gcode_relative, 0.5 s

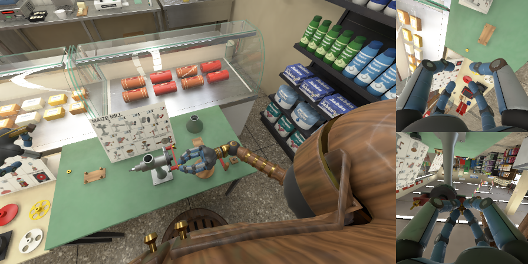R 400 -46 188, 0 100 0, -78 0 63, 18, tips 0 -19 179, 18 0 179, 0 19 178, -19 -1 179. L 564 518 384, 37 21 -91, -35 -87 -34, 56, tips 0 38 179, 38 0 179, 0 -38 179, -38 0 179. Base. Camera 101 -23 901, 53 -19 -82, -34 -94 0

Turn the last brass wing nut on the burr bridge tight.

T1 G91 G1 X0.4 Y0.0 Z0.9 A0.1 B55.6 C-0.2 S17.8
T1 M100 (middle) 0.3 1.1 0.7
T2 G91 G1 X0.1 Y-0.4 Z0.1 A0.0 B0.0 C0.0 S56.1
